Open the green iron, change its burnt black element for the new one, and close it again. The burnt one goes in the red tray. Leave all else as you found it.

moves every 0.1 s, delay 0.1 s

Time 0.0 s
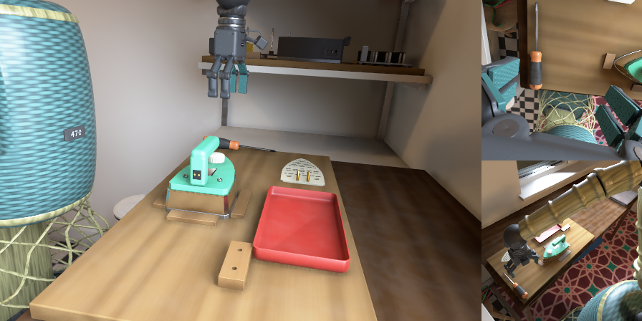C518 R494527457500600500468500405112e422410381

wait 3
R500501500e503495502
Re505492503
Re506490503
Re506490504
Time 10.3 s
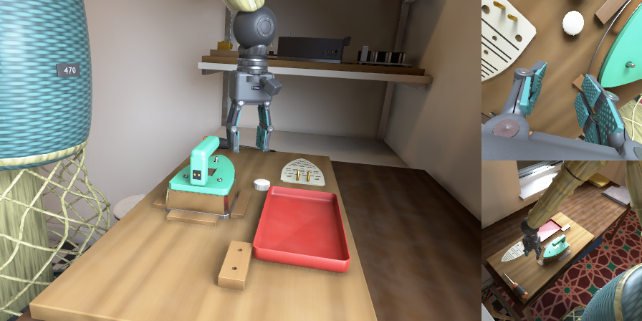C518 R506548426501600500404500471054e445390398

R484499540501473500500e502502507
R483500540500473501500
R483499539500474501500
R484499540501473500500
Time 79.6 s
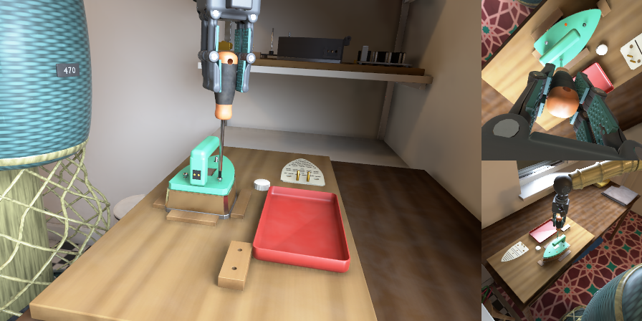C518 R494512381500600500587500550031e413426297

R500502501500472501500
R500502500500491501500
R499502500500498500500
hold
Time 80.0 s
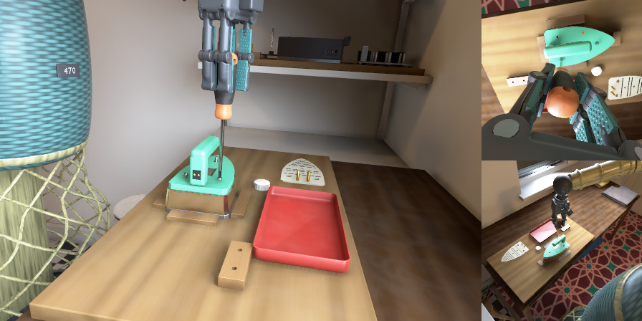C518 R495512382500600500556500583031e415430295

hold
R500499500500501501490
R501496500500504501500
R501495500500522501500e499494503
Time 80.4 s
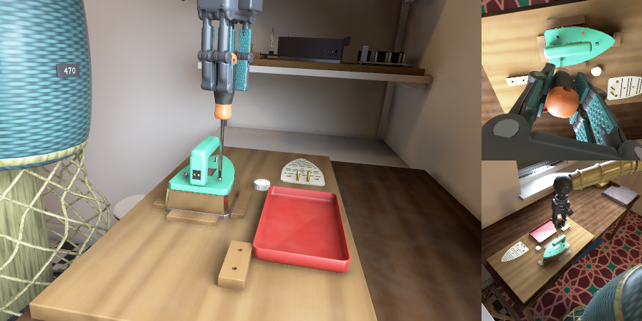C518 R494512382500600500556500583031e414430295

R500496500500542500500e497488505
R499498500500551500500e495483507
R499498500500552500500
R499499500499552500500e496481510
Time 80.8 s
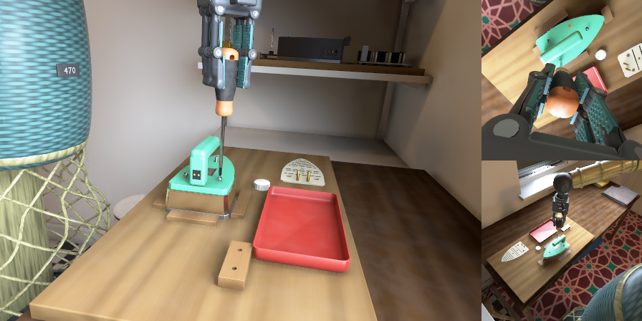C518 R495510381500600500590500543031e413425297

R500499500499552500500
R499499499500553500500e495480512
R498499499500554500500
R498499500500554500500e495478515
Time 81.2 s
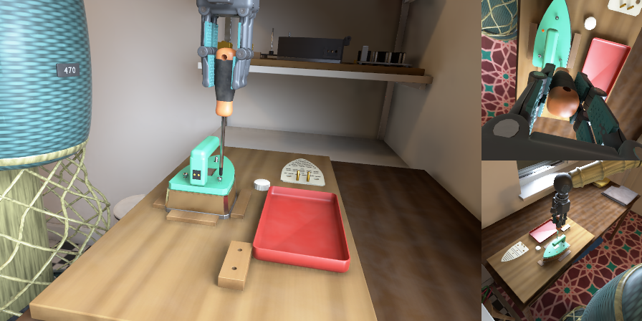C518 R494510381500600500594500466031e411416302

R499499501500555501500
R499500501500555501500e496476520
R499499500499555500500
R499499500499555500500e495473524
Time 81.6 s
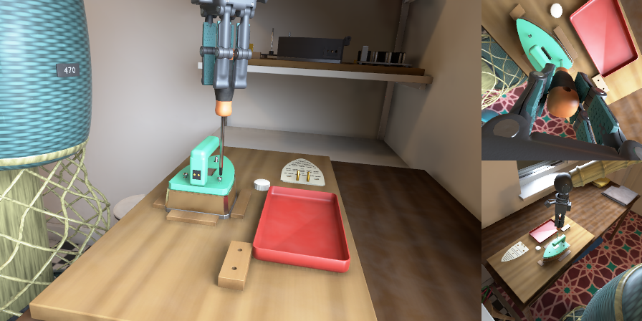C518 R494510381500600500538500408031e409406309

R499498502500556500500
R499499502500557500500e496472530
R499499502500557500500
R500500502500557500500e497471539
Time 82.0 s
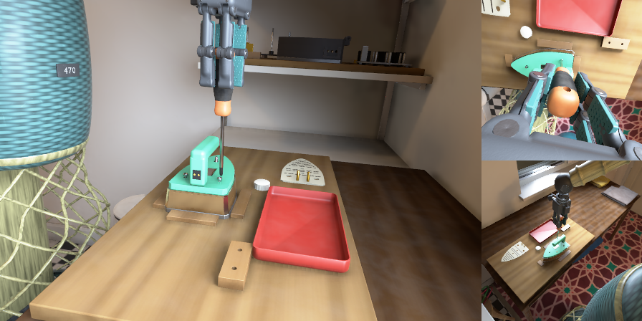C518 R493510381500600500455500410031e407393321

R501499501500558500500
R501499502500558501500e498472546
R500499502499557501500e499475548
R501499501499557500500
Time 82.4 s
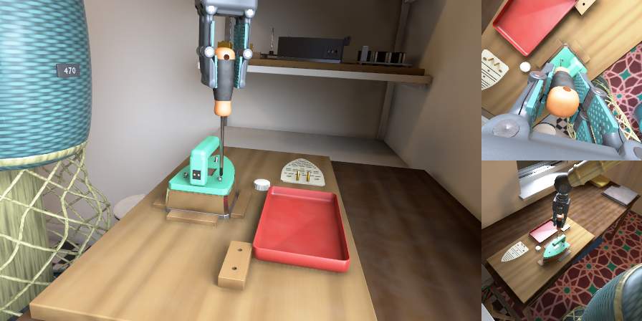C518 R493510381500600501406500466031e406381340

R501499501499558500500e500479553
R501499502500552500500
R501500501500530500500
R500501500
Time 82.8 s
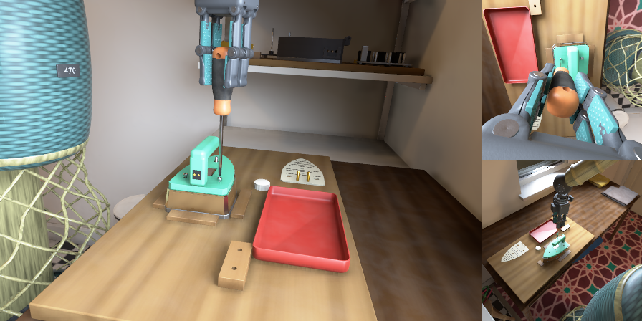C518 R494510382500600500418500557031e406372362

R500501499500501500500
R500501500
R500503501
R500505501
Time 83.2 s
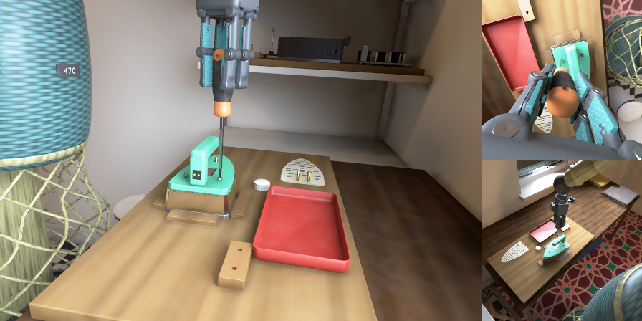C518 R494510382500600500424500564031e407371365

R500504500
hold
hold
R499502500500476500505e500507476
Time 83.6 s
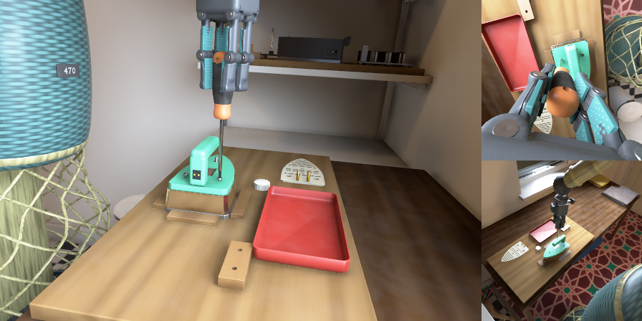C518 R494511382500600500423500564031e408372365

R498502500500451499500e499515453
R498502499501443500500e499520443
R498502498501443500500
R499502499501442500500e500528445
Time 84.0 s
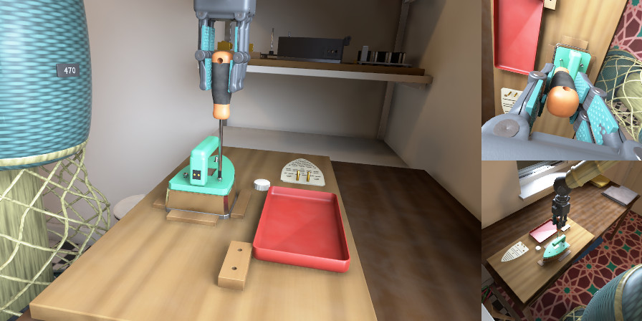C518 R493511382500600499401500512031e407376350

R499502499501441500500
R499502498501442500500e503533450
R499502498501442500500
R500502499501442501500e504534459
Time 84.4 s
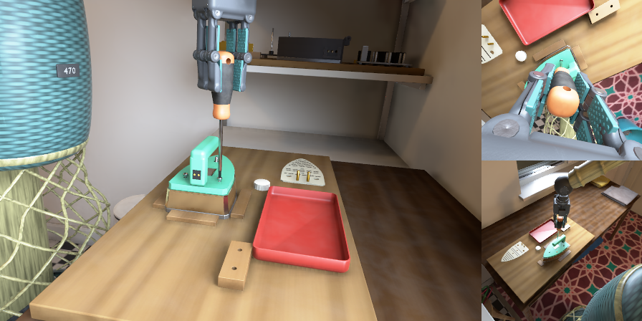C518 R493512381500600499420500440031e407388329

R500502499500442501500e505534463
R500502499501442500500
R501502499501444500500e505530471
R501502500500445500500
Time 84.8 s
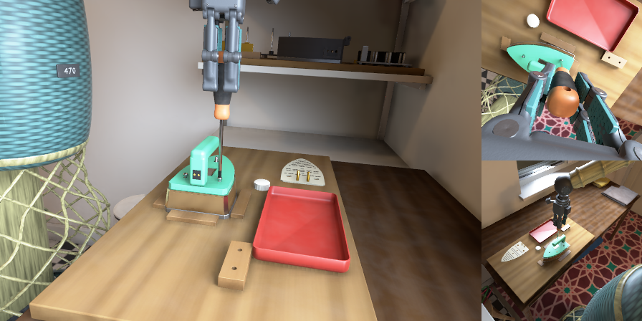C518 R493512381500600500505500400031e408401314

R502502500500445501500e507529478
R501502500501445501500
R501502500501445500500e505527482
R501502501501446500500
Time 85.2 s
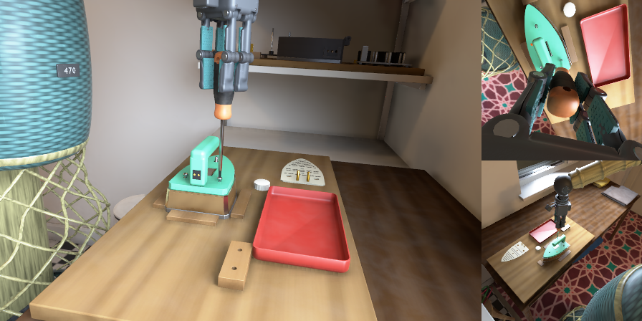C518 R494512381500600499577500437031e411413305

R501502501501446500500e505523486
R501502501501447500500e505523487
R500502501501447500500
R500502502500447500500e505521490
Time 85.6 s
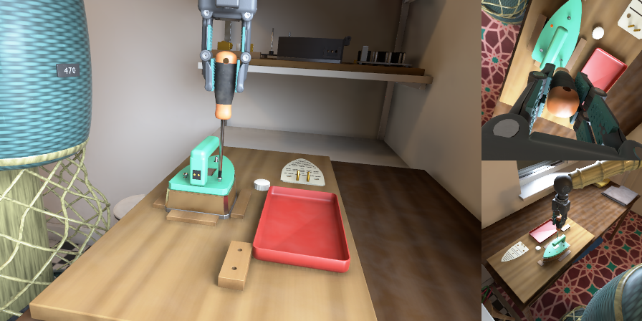C518 R494512381500600500599500512031e413422299

R500502502500448500500
R500502501500453501500e505518492
R499502500501471501500
R499502500
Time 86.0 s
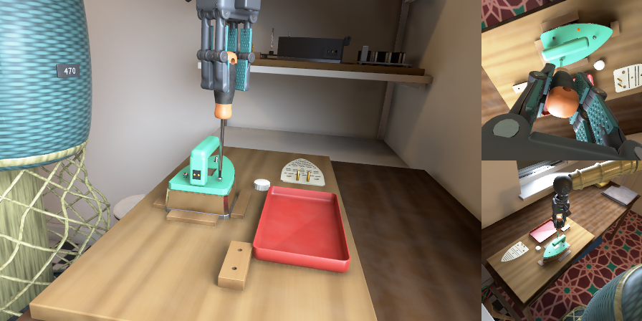C518 R494512382500600500563500577031e414429295

hold
hold
R500499500500500501490
R500496500500504500500
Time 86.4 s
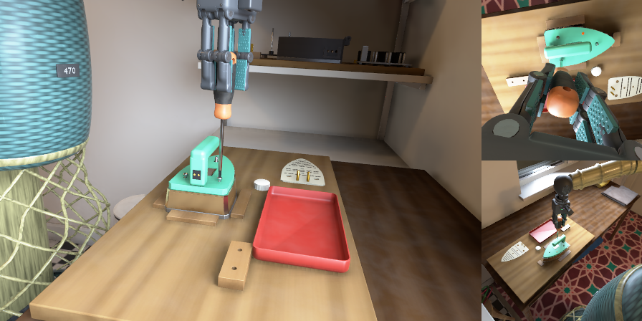C518 R494512382500600500556500583031e414431294

R500495500500522500500
R500495501499542500500e497484507
R500497500499551501500e497483508
R500499499500552501500
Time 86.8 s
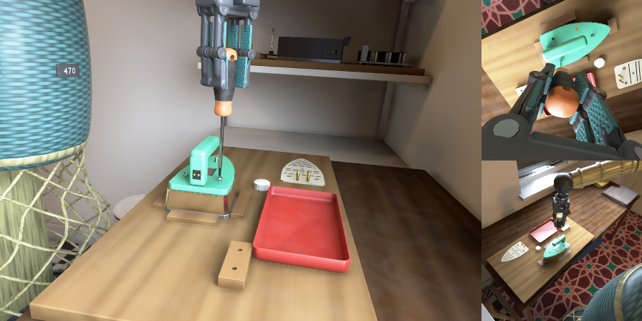C518 R494510382500600500580500560031e413427296

R499500500500551500500e495481510
R499499500499552500500
R499499500500553500500e495480512
R500499500500554500500
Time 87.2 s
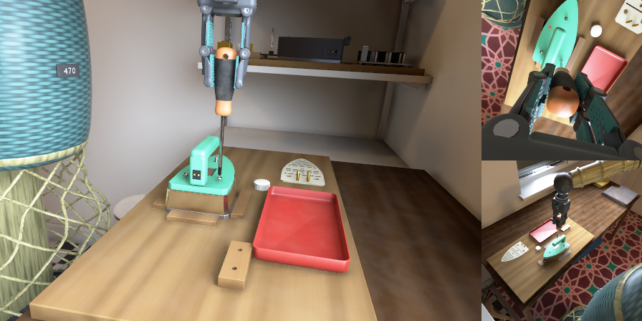C518 R494510381500600500599500486031e412418301

R499500500500554500500e495478515
R499499500499555500500
R498499500499555501500e496476519
R499498500500555500500
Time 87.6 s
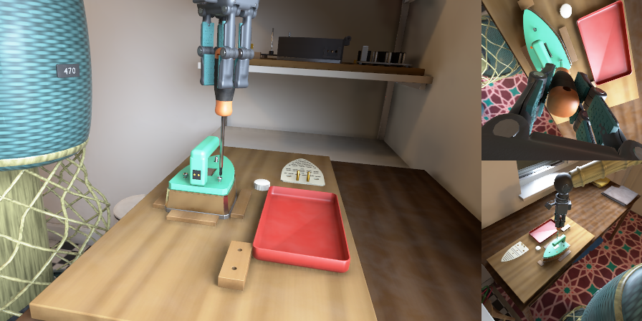C518 R494510381500600500557500418031e409408308

R499499501500555500500e495474523
R499499501500556500500
R499500502500557500500e496471531
R499499502500557500500
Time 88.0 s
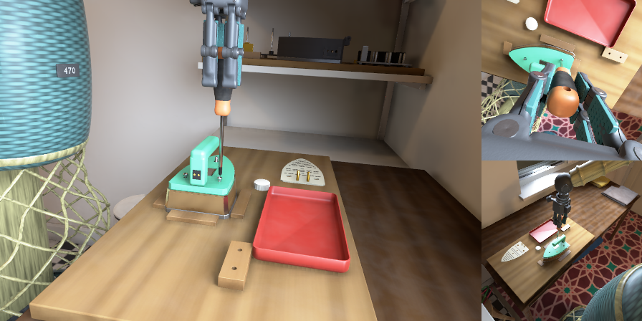C518 R493510381500600500476500403031e407397318

R500499501499557501500e497471538
R500499501499558501500
R501499502500557500500e498472545
R501499502500557500500e498474547
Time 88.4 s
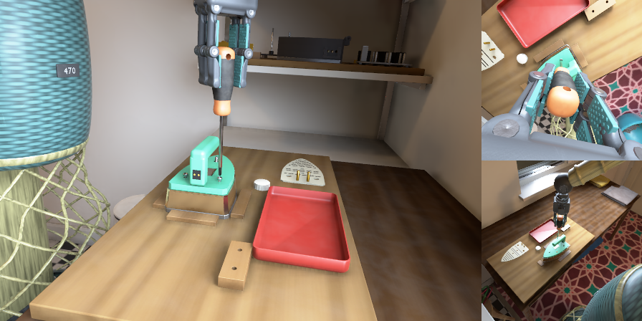C518 R493510381499600500410499457031e406384335

R500499501499557500500e499477551
R501500501499557500500
R501499501500552500500e501483549
R501499501500531500500
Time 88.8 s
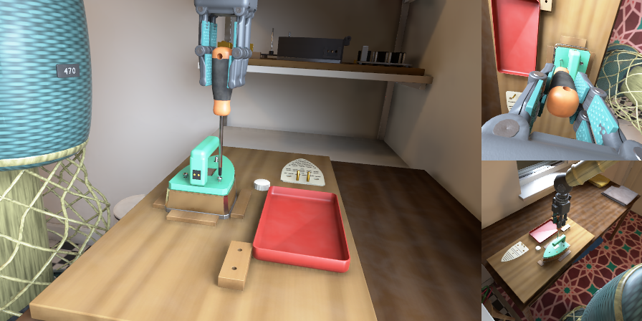C518 R493510382500600500409500541031e406373357

R500501500
hold
R500501500
R500503501500500500500
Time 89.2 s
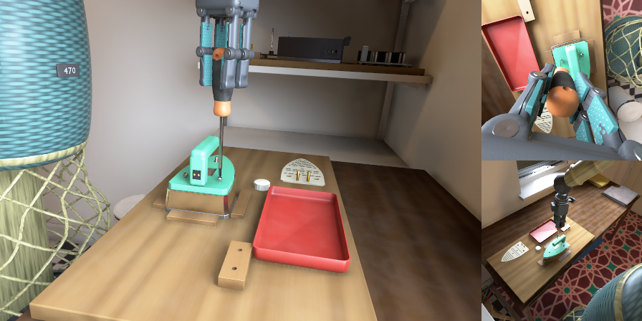C518 R494510381500600500423500564031e407371364

R500505501
R500504500
hold
hold
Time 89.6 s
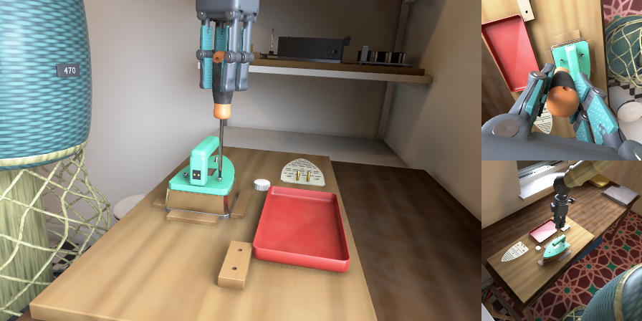C518 R494511382500600500424500564031e408371365

hold
R499502500500477500505e500507477
R498502500500453500500e499515455
R498502499501445500500e499520445
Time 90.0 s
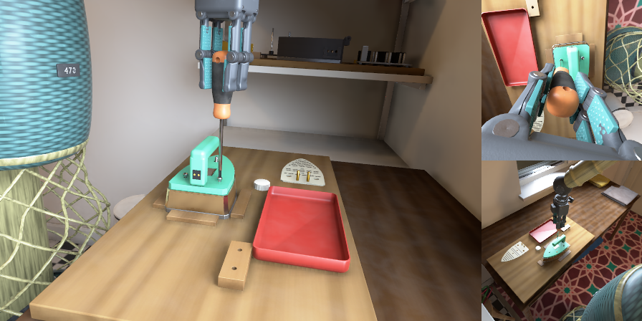C518 R493511382500600499411500545031e407372361

R499502499501444500500
R499502499501444500500e501527446
R499502500501444500500
R499502498501444500500e502531452
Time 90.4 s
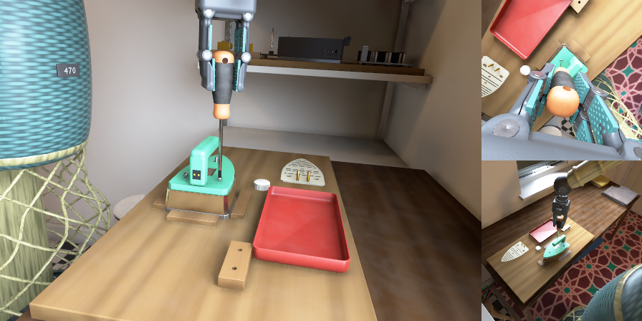C518 R493511382500600499407500464031e407381340

R499502499501444500500
R500502499501445501500e504533459
R500502499501444501500
R500502499501444500500e505532466
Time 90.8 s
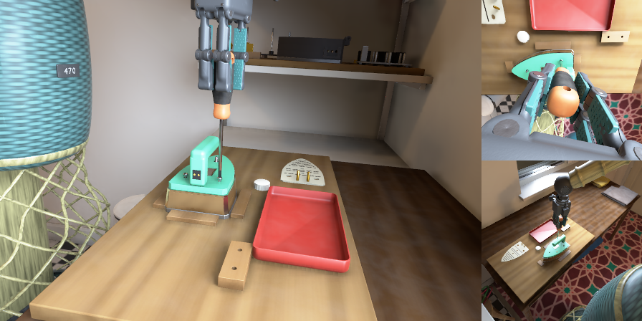C518 R493511381500600499464499407031e408393322

R500502499501444500500
R501502500501445500500e506531473
R501502500500444500500
R501502500500444500500e506529479
